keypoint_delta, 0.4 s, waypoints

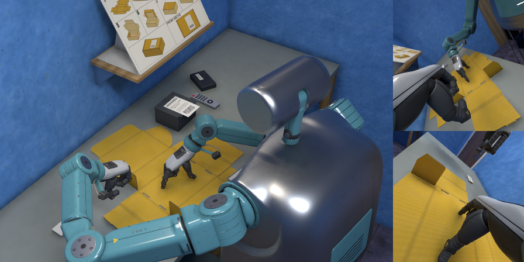R -74 1275 1217, -5 100 -1, -92 -5 -40, 70, tips 15 -16 120, 16 95 126, 6 43 74. L -223 1140 1061, 9 99 12, -61 15 -78, 2, tips 17 -22 106, 20 -33 76, 6 -44 74. Base. Camera 2138, 0 65 76, 100 1 0

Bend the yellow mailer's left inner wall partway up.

R497512497507496502515503504t500500501i503501500m500500500 L489600489471498467474506465t500500500i500500500m500500500 B500500500
